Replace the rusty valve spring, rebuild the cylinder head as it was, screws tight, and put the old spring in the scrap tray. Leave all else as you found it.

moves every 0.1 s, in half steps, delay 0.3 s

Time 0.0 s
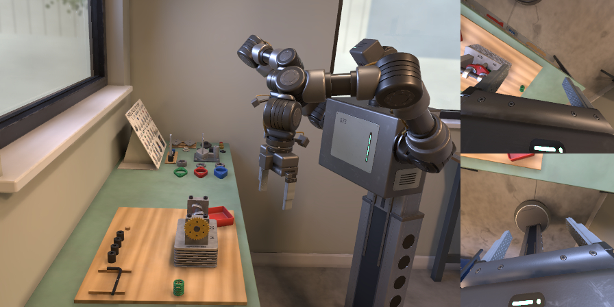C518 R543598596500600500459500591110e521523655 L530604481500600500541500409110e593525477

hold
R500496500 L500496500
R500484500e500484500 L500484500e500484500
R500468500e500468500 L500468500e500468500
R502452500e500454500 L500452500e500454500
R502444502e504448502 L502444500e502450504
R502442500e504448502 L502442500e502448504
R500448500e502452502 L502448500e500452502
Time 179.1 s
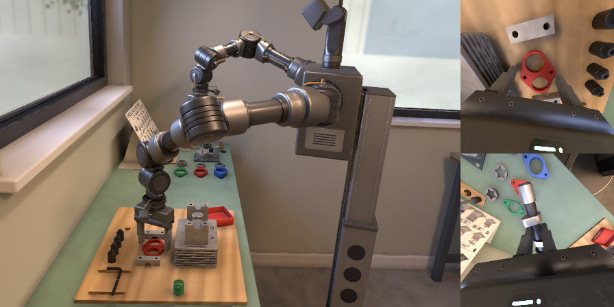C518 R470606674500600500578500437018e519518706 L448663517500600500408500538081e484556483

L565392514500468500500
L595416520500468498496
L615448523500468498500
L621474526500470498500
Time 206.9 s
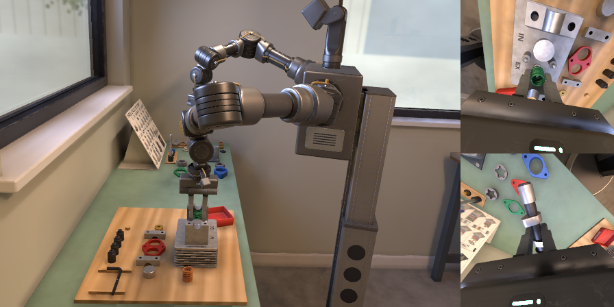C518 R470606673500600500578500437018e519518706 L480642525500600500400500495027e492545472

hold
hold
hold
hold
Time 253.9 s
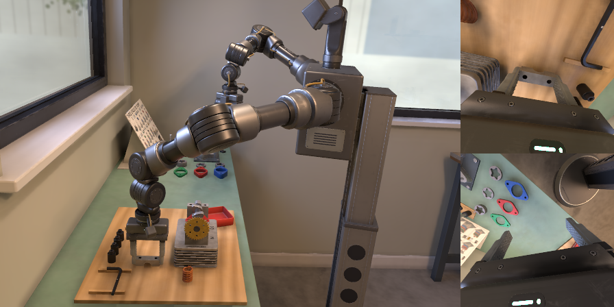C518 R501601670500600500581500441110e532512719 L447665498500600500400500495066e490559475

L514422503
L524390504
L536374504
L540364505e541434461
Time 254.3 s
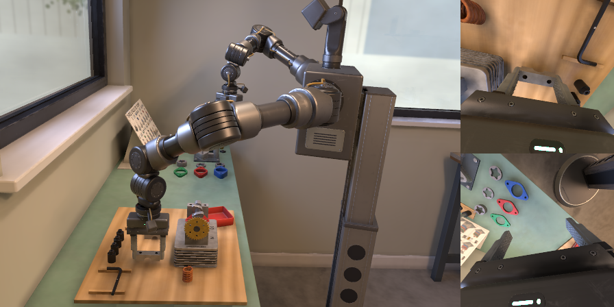C518 R500601670500600500581500441110e532512719 L448659498500600500400500495066e491556473

L546366507e540434467
L563386510e544438467
L589416512e550456463
L613458515
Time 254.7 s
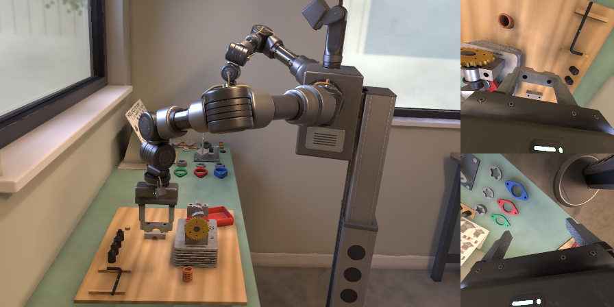C518 R501601670500600500581500441110e532512719 L454635499499600500400499495066e498545465

L621496516
L591532512
L552552505
L518548503
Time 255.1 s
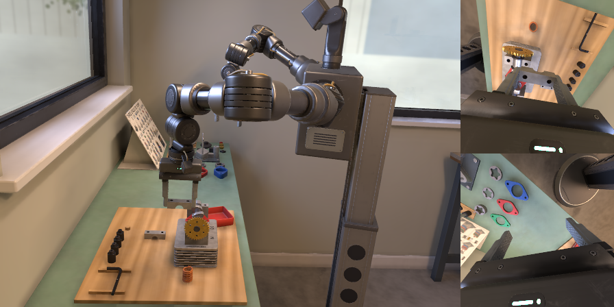C518 R501601670500600500581500441110e532512719 L471621502499600500400499495066e508537458

L504530502
L500512502
hold
hold
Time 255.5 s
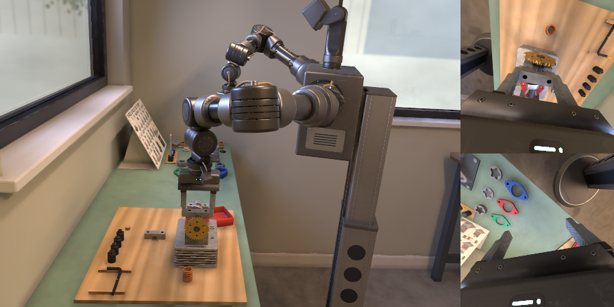C518 R501601670500600500581500441110e532512719 L481629503500600500400500495066e511541455

hold
hold
hold
hold
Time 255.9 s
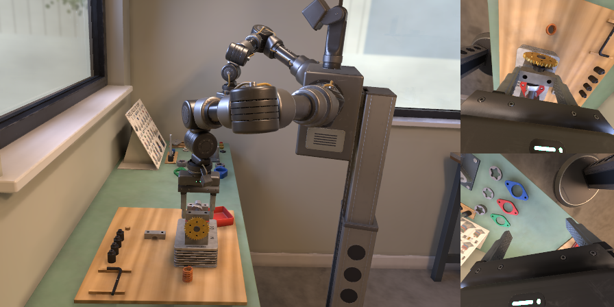C518 R501601670500600500581500441110e532512719 L481630503500600500400500495066e511542455

hold
hold
hold
L498500500
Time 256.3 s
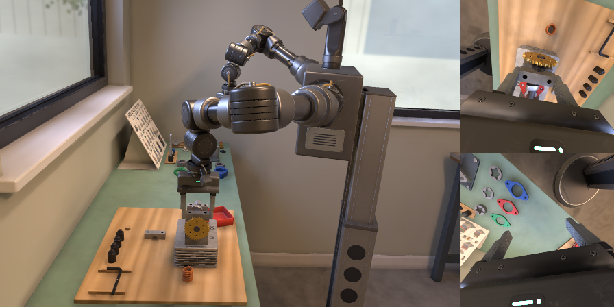C518 R501601670500600500581500441110e532512719 L481630503500600500400500495066e511542455

L498504502
L500508502
L502510500
L502512500
L500512500
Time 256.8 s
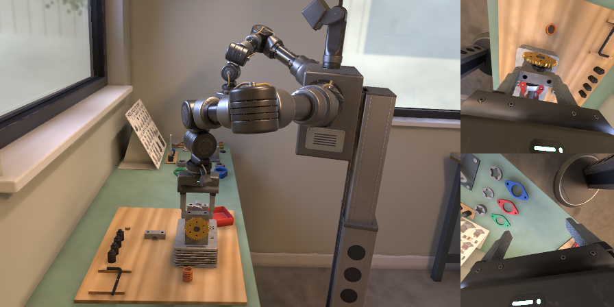C518 R501601670500600500581500441110e532512719 L481630503500600500400500495066e511542455

L500512500
L500508500
L500504500
hold
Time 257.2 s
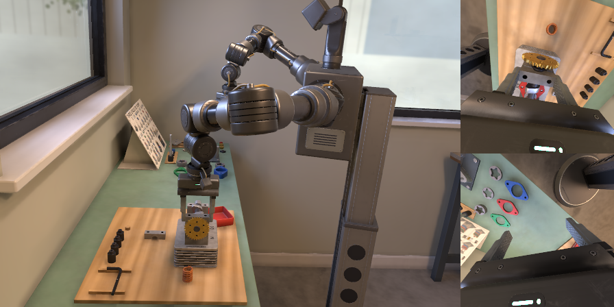C518 R501601670500600500581500441110e532512719 L481633503500600500400500495066e510543455

hold
L500502500500500500517
hold
hold
hold
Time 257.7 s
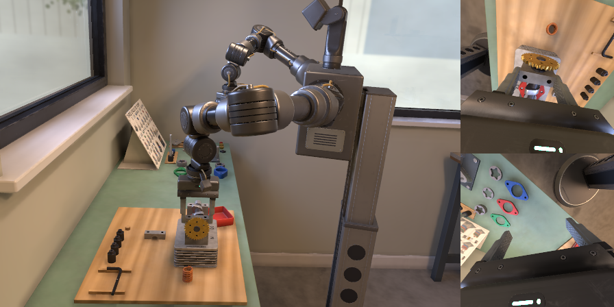C518 R501601670500600500581500441110e532512719 L481634503500600500400500495066e510543455

hold
hold
L500496500
L500490500
L500480500
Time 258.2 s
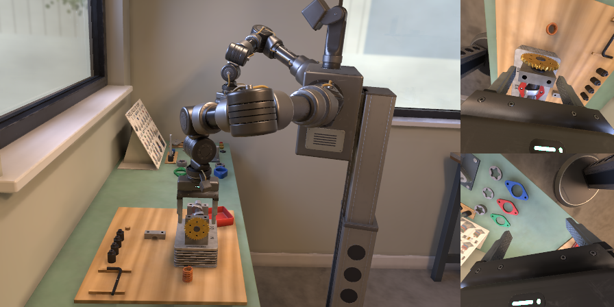C518 R501601670500600500581500441110e532512719 L481634503500600500400500495083e510544455

L500472500
L491466509e493478508
L474464526
L447470551
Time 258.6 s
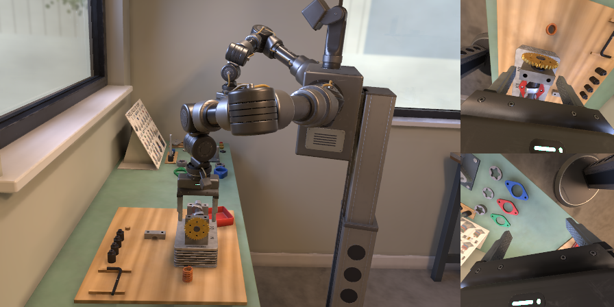C518 R501601670500600500581500441110e532512719 L481632503500600500400500495083e511543455

L419482575
L402502590
L400520596e407488608
L410548586
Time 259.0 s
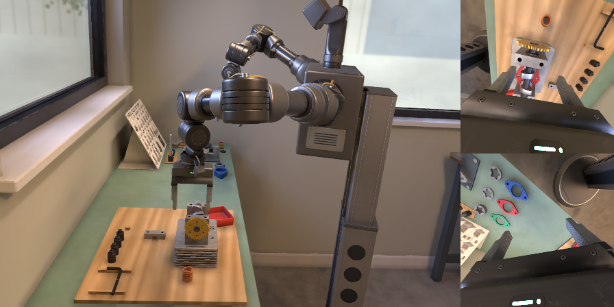C518 R501601669500600500581500441110e532512719 L474625509500600500400500495083e506538459

L425580571
L438606556
L447616547
L460610535
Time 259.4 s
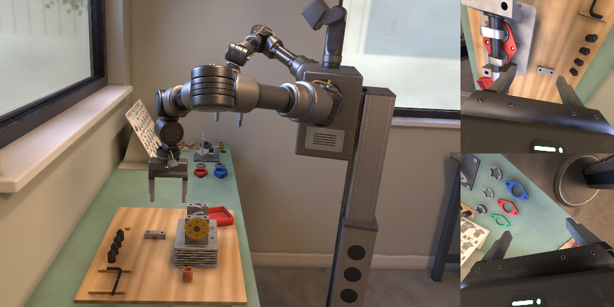C518 R500601670500600500581500441110e532512719 L455631526501600500400501495083e489536478

L479594521500502502500
L494568506e491540521
L500540498e499518508
L500518498
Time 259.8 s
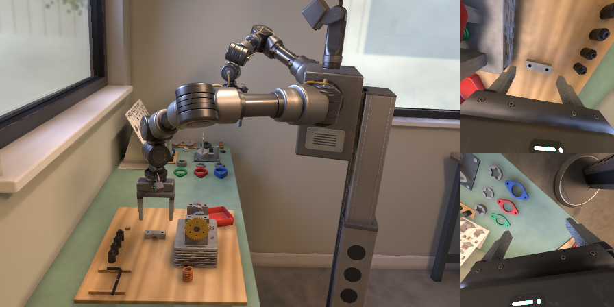C518 R500601670500600500581500441110e532512719 L446652535501600500400501495083e479549493

L500506498
hold
hold
hold
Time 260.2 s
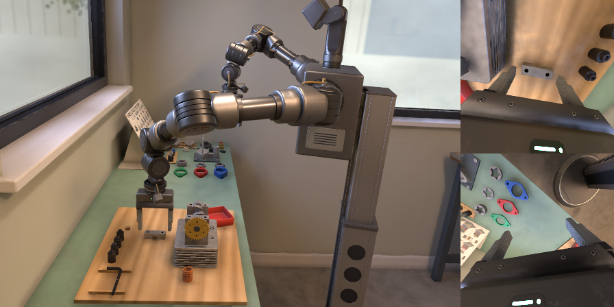C518 R501601670500600500581500441110e532512719 L446659536500600500400500496083e477554497

hold
hold
hold
L500506500
L500514500500498500500
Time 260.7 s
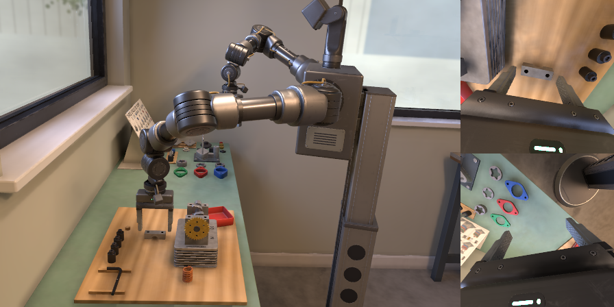C518 R501601670500600500581500441110e532512719 L446660535500600500400500496083e477555497

L502520500
L500522500
L500520500
L500516500
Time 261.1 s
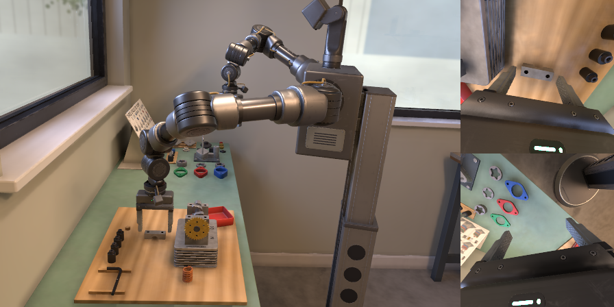C518 R501601670500600500581500441110e532512719 L446661535500600500400500495083e477556497

L500508500
L500504500
hold
L502502500500500500471
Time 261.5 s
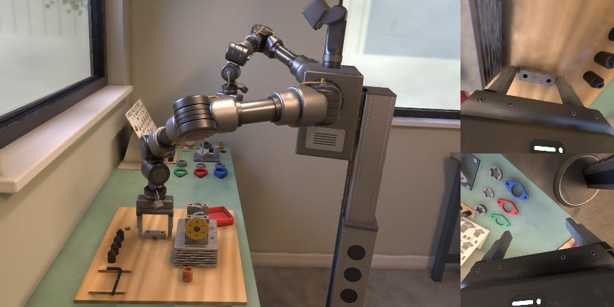C518 R501601670500600500581500441110e532512719 L446665535500600500400500495083e477558498

hold
L500500500
hold
hold
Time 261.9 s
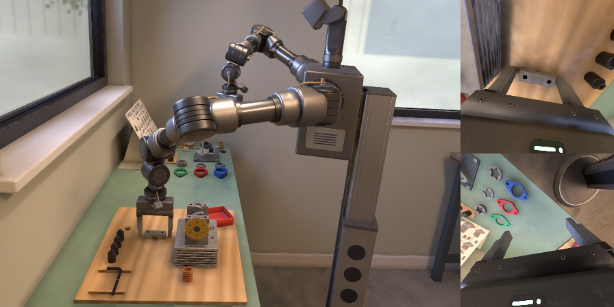C518 R501601670500600500581500441110e532512719 L446665535500600500400500495082e477559498

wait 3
L500490500
L502476500
L504452500
L510428501
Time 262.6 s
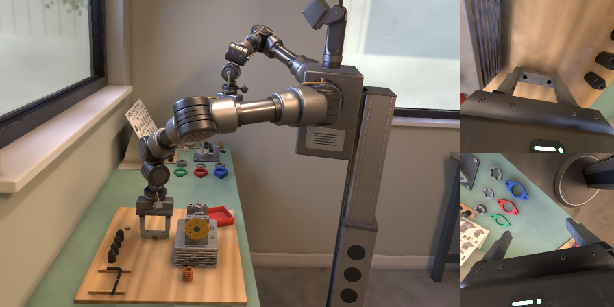C518 R501601670500600500581500441110e532512719 L446665535500600500400500495066e477559498

L522404499
L534388498e519428461
L546382497e523424461
L556384496e529424458
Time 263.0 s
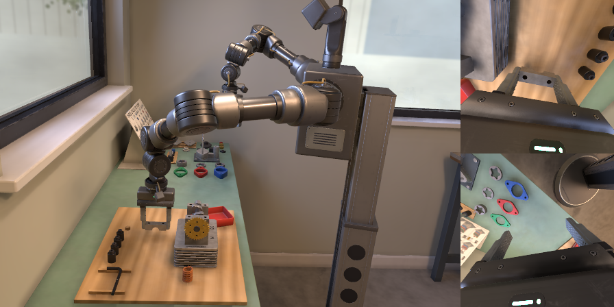C518 R500601670500600500581500441110e532512719 L447655535500600500400500495066e478554495

L570396497
L582416495500500498500
L601448494
L607482495
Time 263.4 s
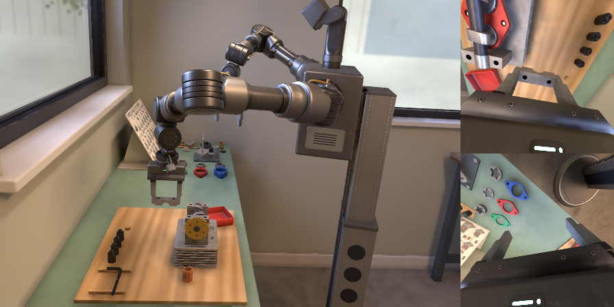C518 R501601670500600500581500441110e532512719 L456633535499600500400499495066e482540487

L589516494
L554532497
L526534500
L508524501e496508504
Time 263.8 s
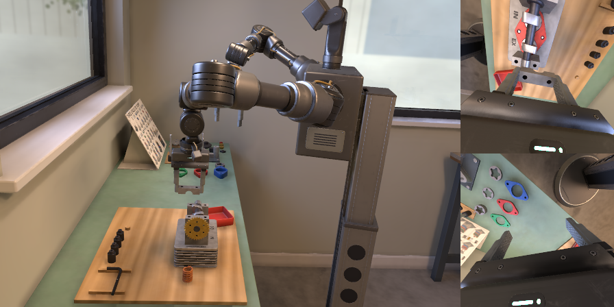C518 R501601670500600500581500441110e532512719 L474625534499600500400499495066e488534480

hold
hold
hold
hold
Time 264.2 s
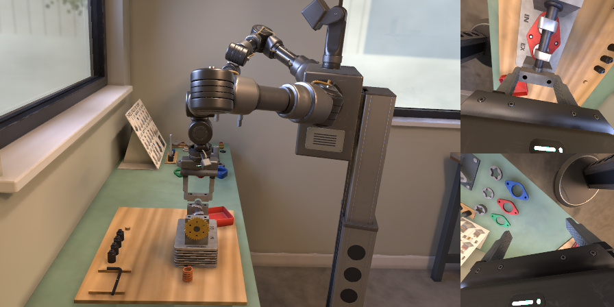C518 R500601670500600500581500441110e532512719 L479630534500600500400500495066e488538479

hold
hold
hold
hold
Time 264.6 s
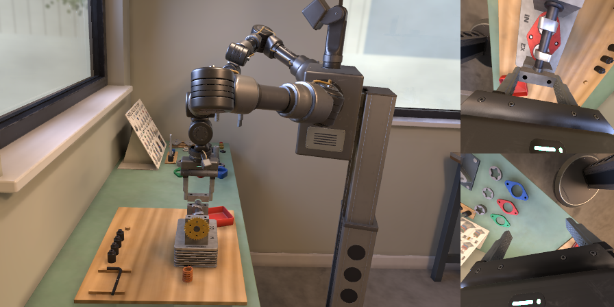C518 R501601670500600500581500441110e532512719 L479630534500600500400500495066e488537479

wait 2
L500502502
L500504502
L500508500
L500510500
